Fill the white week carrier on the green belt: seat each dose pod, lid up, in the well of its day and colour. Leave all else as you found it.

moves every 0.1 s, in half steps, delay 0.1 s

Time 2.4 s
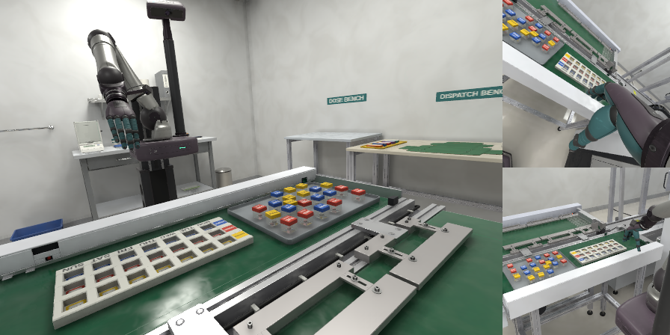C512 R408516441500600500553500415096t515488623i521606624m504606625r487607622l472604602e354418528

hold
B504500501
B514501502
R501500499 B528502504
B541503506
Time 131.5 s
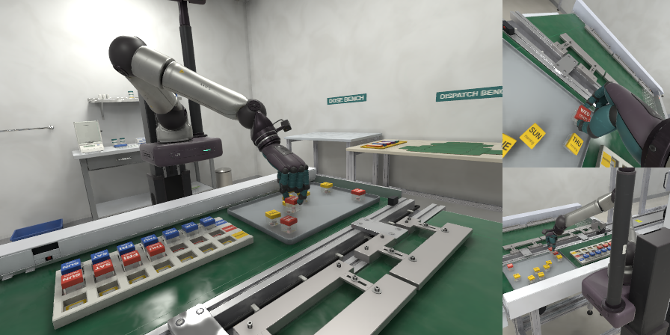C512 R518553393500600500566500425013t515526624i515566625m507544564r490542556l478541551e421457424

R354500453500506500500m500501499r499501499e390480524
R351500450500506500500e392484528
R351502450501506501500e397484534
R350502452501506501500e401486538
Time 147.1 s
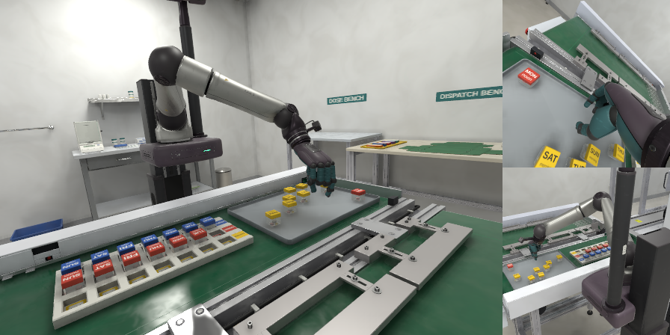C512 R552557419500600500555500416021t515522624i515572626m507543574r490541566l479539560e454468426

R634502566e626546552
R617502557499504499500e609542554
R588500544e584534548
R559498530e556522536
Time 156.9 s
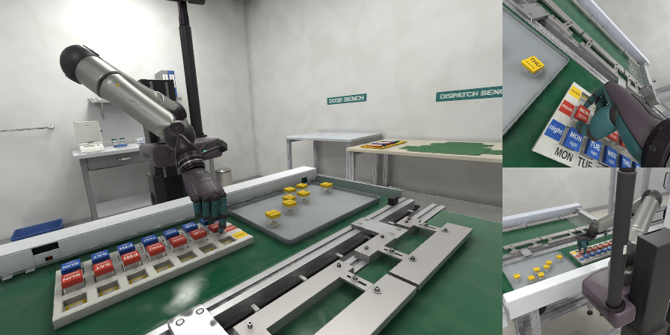C512 R475562385500600501559500419021t516521624i515569625m507545563r490543555l478542550e389459431

R519458515499502499500t500501500i500502500m500499503r500499502l500499501
R539464529500506500500m500499507r500498506l501498505
R558472541500508500500m500498507r500499504l500499504
R583486559500508500500m499500506r500497504l501498504
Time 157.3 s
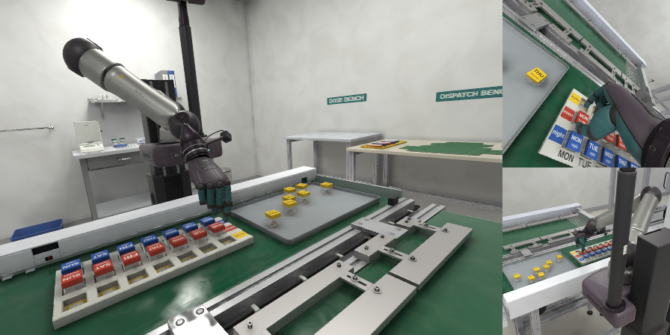C512 R481556389500600500557500418021t516521624i515571625m507543569r490541560l478540554e393455432

R601496569499508501500m499500505r500498504l501499504e573516464
R612502578499508501500t499500501m500500502l501500504
R615504581500510500500m500500502r500500502
R616504583500510500500r500500502
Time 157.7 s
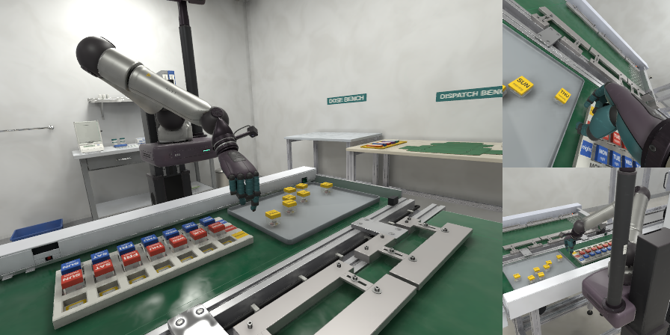C512 R500556402500600500552500415021t515521625i515572626m506543573r490539564l479539559e407458426

R614504580500510500500l500500501e618526476
R601506572500508500500m500501501r500501501e612526485
R583504559499508499500r500501501e594524491
R560502543499508499500e571516496
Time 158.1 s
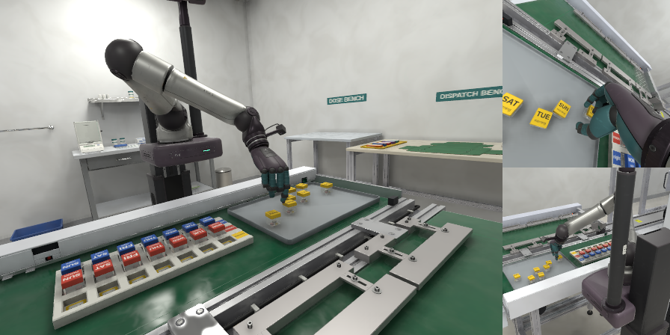C512 R520557415500600500547500412021t515521625i515572626m506543574r490540566l479539560e427461422

R539500529e548512499
R518500516
hold
hold
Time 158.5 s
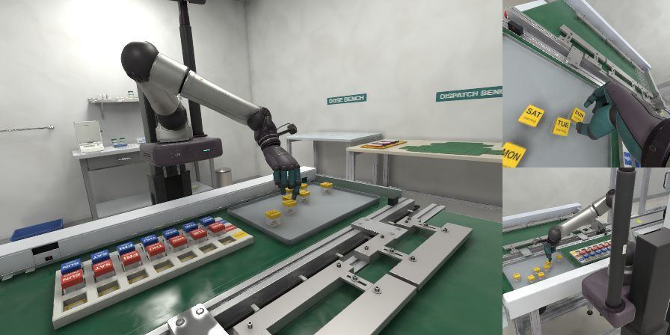C512 R523557418500600500545500411021t515521625i515572626m506544574r490540566l479539560e433463422

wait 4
R497498500
hold
hold
hold
R499514501t500497500i500503500
R499528501500498500500
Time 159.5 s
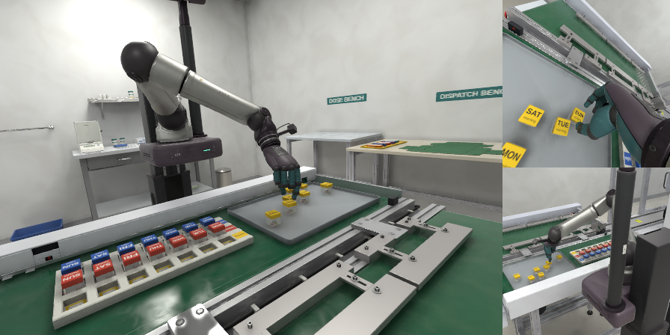C512 R523558418500600500545500411022t515521625i515573626m506544574r490540566l479539560e433463422

R499534501
R497528500500498500500
R497518500
hold
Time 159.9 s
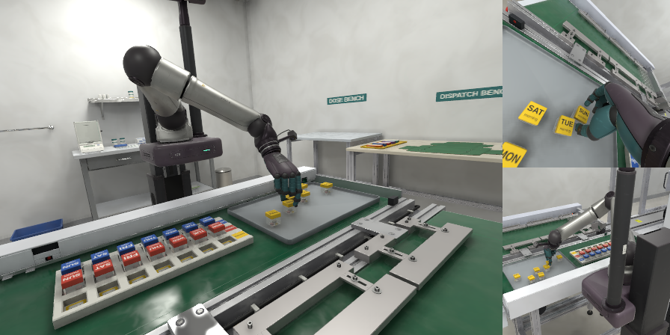C512 R523563417500600500546500411025t515519625i515575626m506544574r490540566l479539560e434466421

hold
hold
R499498501t500507500i500494500
hold
Rt500507500i500494500
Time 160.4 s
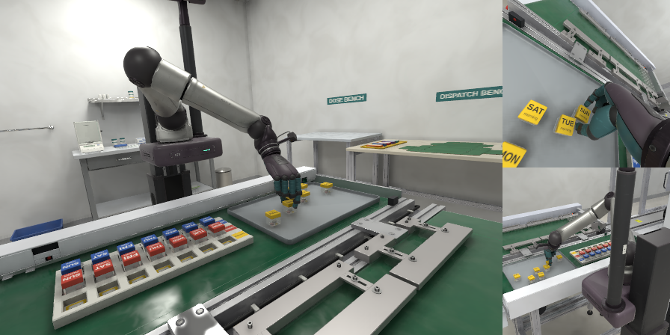C512 R523564417500600500546500411017t515524625i515570626m506544574r490540566l479539560e434466421

Rt500506500i500494500
Rt500506500i500494500
Rt500504499i500496499
Rt501509497i502491497m500500498r500500498l500500498
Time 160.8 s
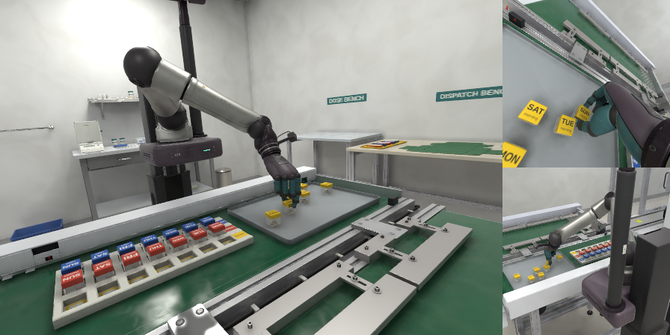C512 R523564417500600500546500411014t515526625i515568626m506544574r490540566l479539560e434466421

Rt501514495i502485495m500500497r500500497
R499498501t501515496m500500497r500500497l501500497
R499490501m500500497r500500497
R499482501m500500497r500500497l501501498
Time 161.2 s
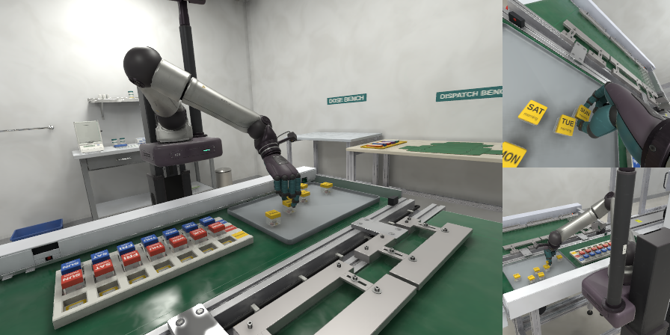C512 R523563418500600500546500411013t515527624i515567625m507544571r490540562l479539557e434466421

R497468500m500500497r500500497l500500498
R496458498m500500497r500500497l500500498e486478508
R489454494e477476508
R481458485500498500500m500500497r500501497l500501498
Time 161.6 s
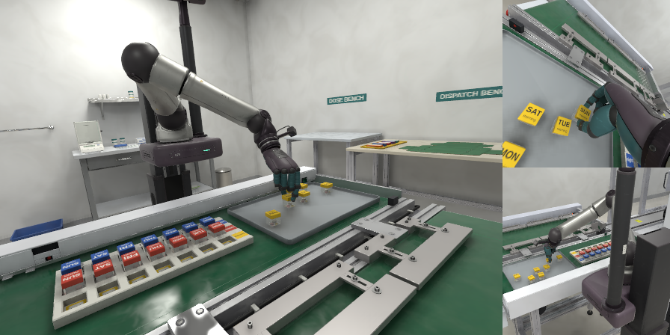C512 R523557417500600500546500411013t515527624i515567625m507544567r490540559l479540554e432462422

R460468469
R441478452500496500500m500500497l500501498
R416488431e408484507
R398494415500496500500m500501498r500501499l500501499e392490511
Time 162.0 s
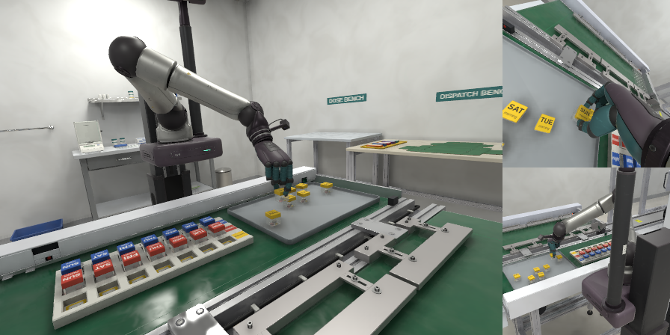C512 R514553410500600500548500412013t515527624i515567625m507544564r490541557l478541552e421458424

R387498406500496500500e386492517
R382500405500496500500e392492522
R382500405500496500500r499502499e400492528
R382498405500496500500e410496530
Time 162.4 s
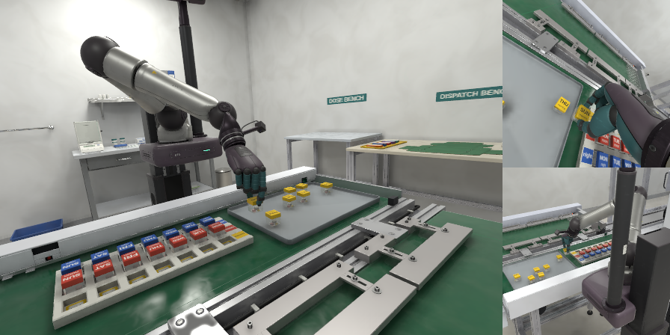C512 R494553393500600500550500413014t515527624i515567625m507545563r490542556l478542551e402457427

R384498403500496500500e418498530
R384500403500496500500e424504528
R384500403499496499500e433510525
R385500405499496499500e434522521
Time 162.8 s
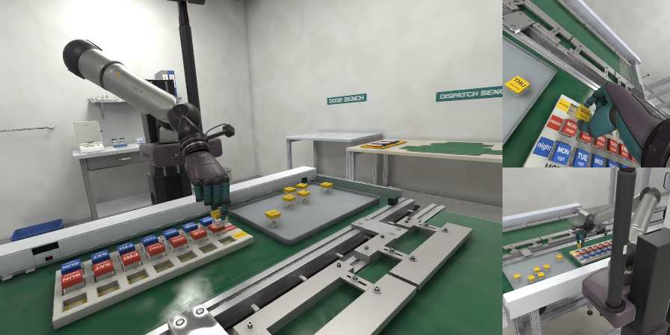C512 R474553376500600500552500415014t515527624i515567625m507545563r490543556l478542551e388457433

R384500406e434536518
R385500405500496500500e433552514
R384500403499496501500e435568509
R384500403499496501500e440578507
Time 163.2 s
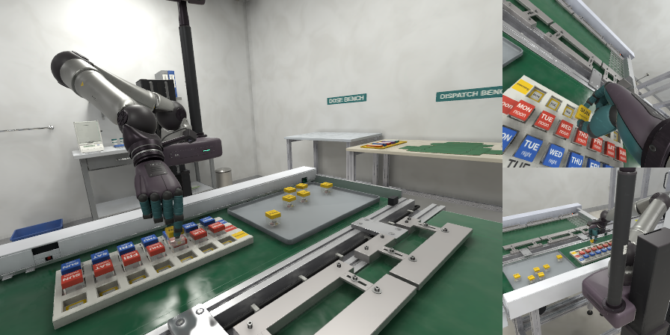C512 R451553356500600500554500416014t515527624i515567625m507545563r490543556l478542551e376465435

R384500406499496501500e449584504
R387500409500496500500
R399500419500494500500
R416500431
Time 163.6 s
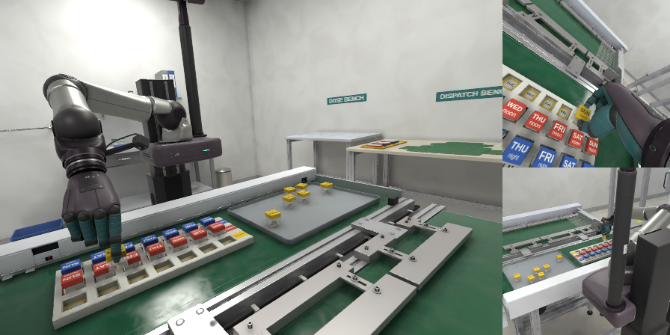C512 R433554342500600501556501417014t515527624i515567625m507545563r490543556l478542551e369479435

R441498452497496500500
R461498471
R479498487
hold
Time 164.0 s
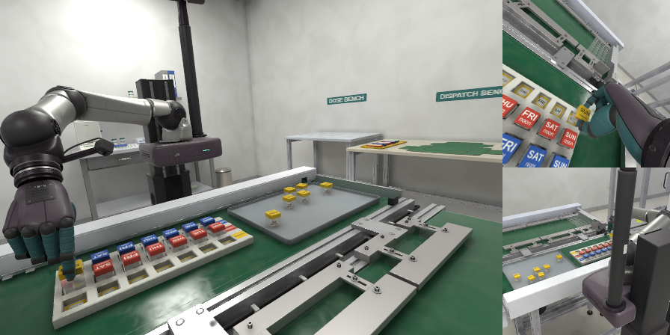C512 R425554335500600500558500418014t515527624i515567625m507545563r490543556l478542551e369484435

hold
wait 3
R503496503
R504496504500498500500
hold
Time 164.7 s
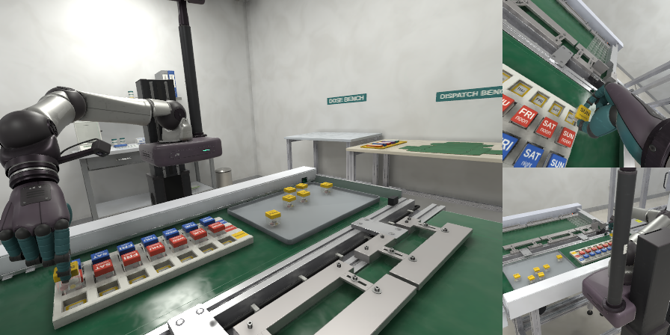C512 R425554335500600500558500418014t515527624i515567625m507545563r490543556l478542551e369484435

hold
hold
R501512501e500518497
R500526500500498500500
R499534501
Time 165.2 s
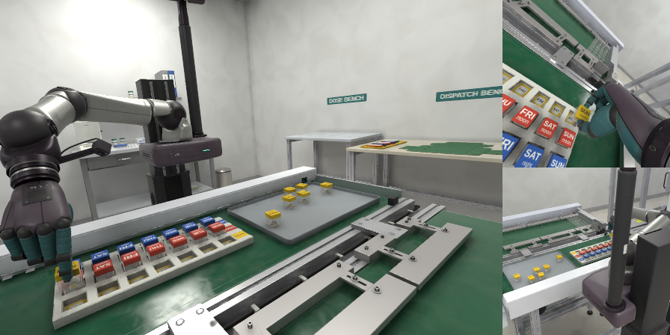C512 R425555335500600500558500419014t515527624i515567625m507545563r490543556l478542551e369487434

R499534501
R500530503
R501524501
R500520503
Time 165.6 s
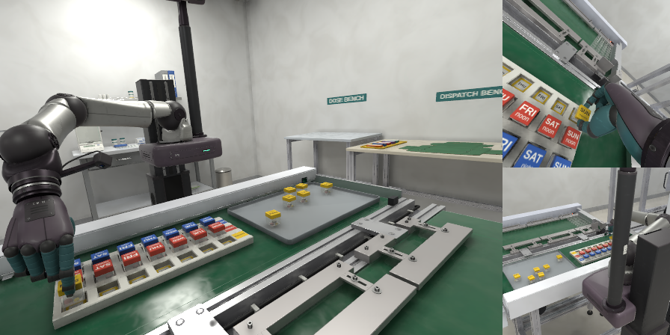C512 R425561335500600500559500419014t515527624i515567625m507545563r490543556l478542551e369490434

R500514503
R500508503
hold
hold
